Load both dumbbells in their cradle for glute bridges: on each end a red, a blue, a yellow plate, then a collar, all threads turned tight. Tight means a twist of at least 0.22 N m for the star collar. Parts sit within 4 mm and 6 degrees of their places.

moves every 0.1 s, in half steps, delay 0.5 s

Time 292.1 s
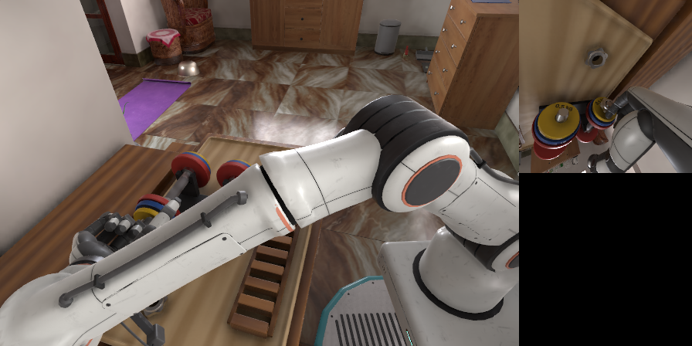C540 R446613346534506594431570520061t521508676i521619678m509562605r486557594l469555585e536546311

R448486521i498506499
R460462516i498504499
R477448510
R500442503i499498500
R521444497i499497500
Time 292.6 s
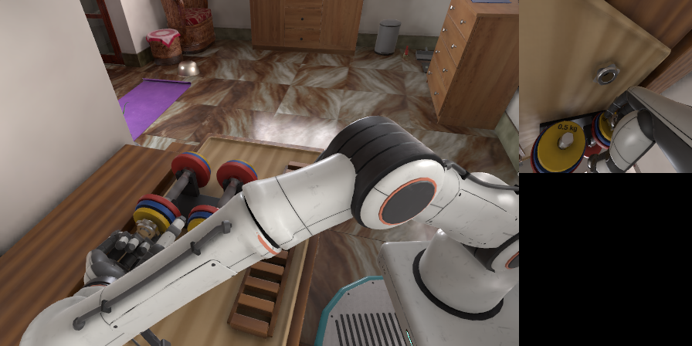C540 R440625349536506593433571521063t521508676i524623679m509562605r486557594l469555585e528557311

R541460489i500493501
R554478485
R557504485i502492501
R556528486i504493501
R540550493
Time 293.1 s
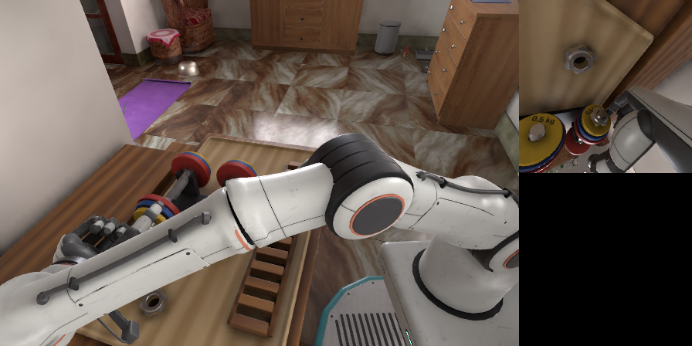C540 R434613351535506593433571521067t521508676i521630677m509562605r486557594l469555585e528556312

R520562501i503502501
R494562508i502505500
R473552515i501506500
R455530520i500507499
R447508522i499508499
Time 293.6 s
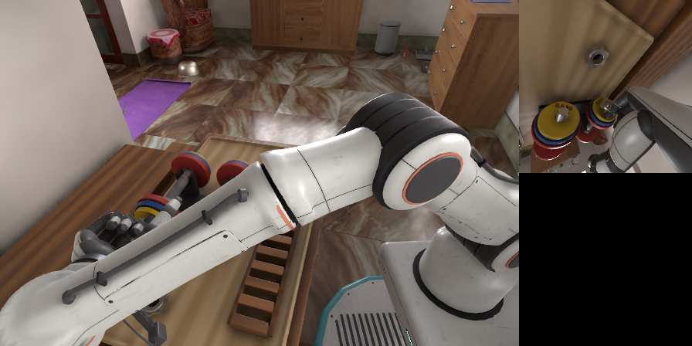C540 R446613347534507594431570520062t521508676i521619678m509562605r486557594l469555585e537546311

R450482519i498507499
R463466516i498505500
R480470511
Ri498498500
Ri499497500
